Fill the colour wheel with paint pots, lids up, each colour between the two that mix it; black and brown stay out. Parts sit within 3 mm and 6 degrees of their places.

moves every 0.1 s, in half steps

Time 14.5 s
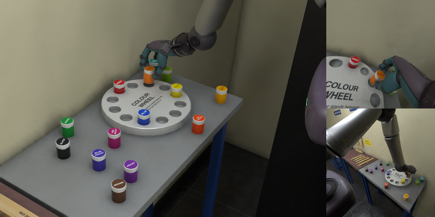C534 R498672549474596512435474571028t515525624i524569625m506568625r490543556l478542551e552547502

R502508500
R502506500
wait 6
R502498498
hold
hold
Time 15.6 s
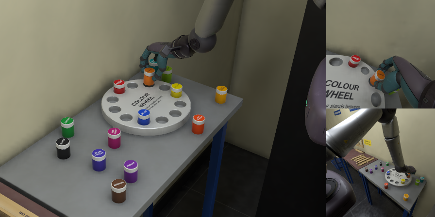C534 R498673549474596512435473571028t515525624i524569625m506568625r490543556l478542551e551549503

R500498498497500496500
R499498496497500492500
R500502498497500492500
R502508498
R502516500
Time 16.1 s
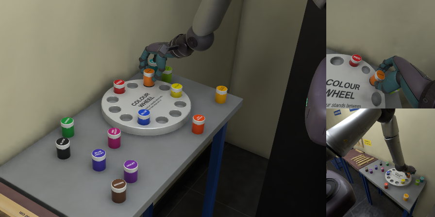C534 R497674549478597511434477571028t515525624i524569625m506568625r490543556l478542551e551548502

R502520500
R502518500
R502514500
hold
hold
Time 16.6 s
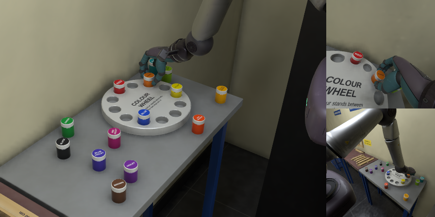C534 R497677549478597511434477571028t515525624i524569625m506568625r490543556l478542551e550551503

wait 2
R502502498t500505499i499497499m500498499
Rt500501500i500499500m500499500
Rt500498500i500502500m500502500
R502498500t500496500i500504500m500505500
R504482499500502500500t500496500i500505500
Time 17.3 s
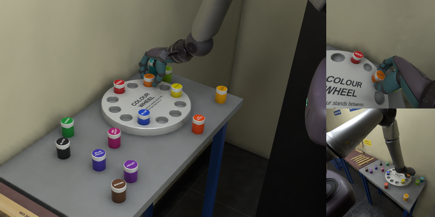C534 R497678549478597511434477571033t515523625i524571625m506570625r490543556l478542551e549552503

R510462498498506500500i500503500r500499501l500500501
R537442491498518502500r500498504l500499504
R568434482499530504500t500495500i500504500m500505501r500499503l500499503
R597444474499542504500t500494500i500505500m500506501r500499506l501498505
R613460472497546505500m500505500l500500503
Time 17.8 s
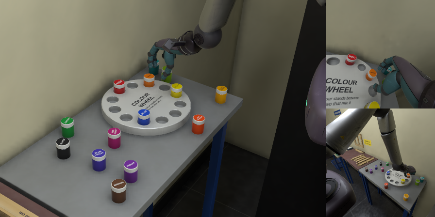C534 R506668547477597513445477580046t515516625i524577626m506577626r490541560l478540555e551542497

R619478472497548505500r500500504l500500503
R619490472497548505500r500500502l500500502
R619496472497550505500r500500502
R619500472497548505500l501500501
R621506470497548505500l501500501
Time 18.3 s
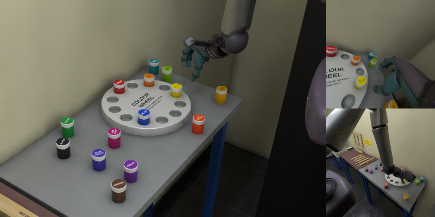C534 R530665542479596518476477594050t515514625i524579625m506579625r490541565l478540558e552536492

R621512472499546504500r500499501
R607518475499540504500
R586522478499532504500l500499501
R556524486498522502500
R533522492498514500500
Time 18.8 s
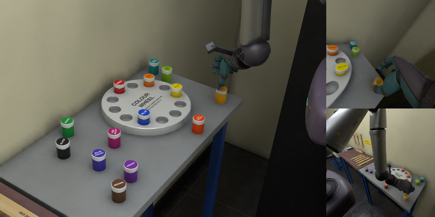C534 R550669537481596522502478598050t515514625i524579625m506579625r490540566l478539560e551539494

R516514497500508500500
hold
R504502499
hold
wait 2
R505506507500498500500
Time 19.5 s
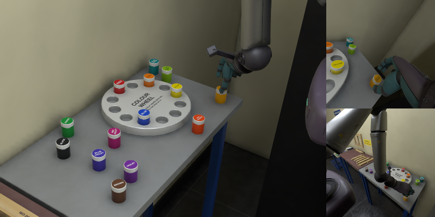C534 R552671537482596523506478597050t515514625i524579625m506579625r490540566l478539560e550542495

R508514513500496500500
R511532518500492500500
R511546516500490500500
R508550511
R505542503t500506500i500494500m500494500
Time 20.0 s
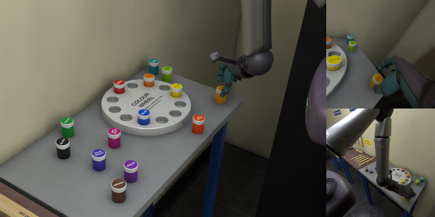C534 R553677540481596522501478598050t515514625i524579625m506579625r490540566l478539560e550548501

R502526500t500512500i500488500m500488500
R502514498t500512500i500488500m500488500
R502506500t500510500i500494500m500495500
R502502500t500500499
Rt501505498i499496499m500498499r500500499l501500499
Rt501511497i499493498m500494498r500500497l501500497
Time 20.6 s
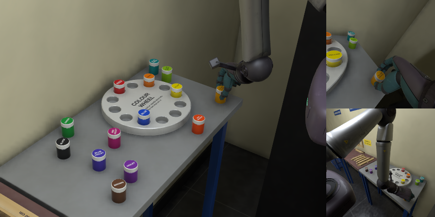C534 R553681540481596522501478598029t515524624i524568626m506568625r490540565l479539559e549552502

Rt501516496i499492497m500493497
Ri499492498r500500497l501501497
R502488500m500493498r500500497l501501497
R500468500
R484440501r500500497l500500498
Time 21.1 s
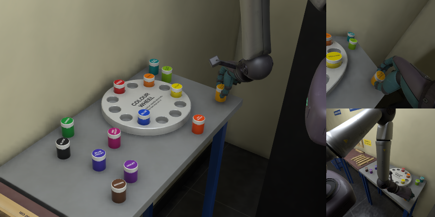C534 R553678540481596521501478598028t515525624i524567625m506567625r490540561l479540555e549551502

R458414504502502500500r500501497l500500498
R423408510502504500500
R393422513r500501498l500501498
R368448514500506500500
R357468516
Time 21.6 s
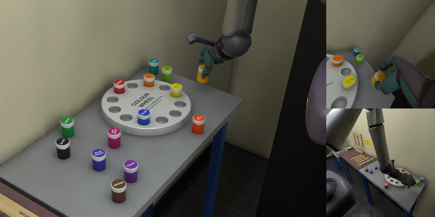C534 R535664542482596523503477597027t515525624i524567625m506567625r490541557l478541552e550536488

R352488514500504500500r500501499l500501499
R354502514500504500500
R382520511
R424538506r499501499
R466546504
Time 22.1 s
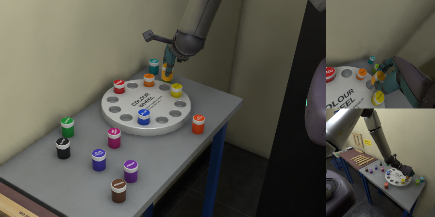C534 R510667544483596523505478597027t515525624i524567625m506567625r490542556l478542551e540542477

R490540502
R500528502
R502518500
R504512499
R502506500
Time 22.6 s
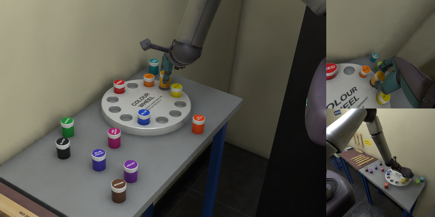C534 R509672545483596523506478597027t515525624i524567625m506567625r489542556l478542551e537547478

hold
hold
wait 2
R502502502489502498500
R501504504483502495500
R499506504483500495500
